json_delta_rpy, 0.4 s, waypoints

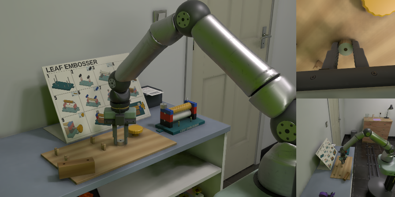R 625 84 26, 1 0 -100, -63 -78 0, 26. Base. Camera -312 778 576, 71 -63 -32, -66 -75 0

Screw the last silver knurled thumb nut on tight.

{"arm": {"position": {"x": -0.1, "y": 0.3, "z": 9.0}, "grip": 0.00}}
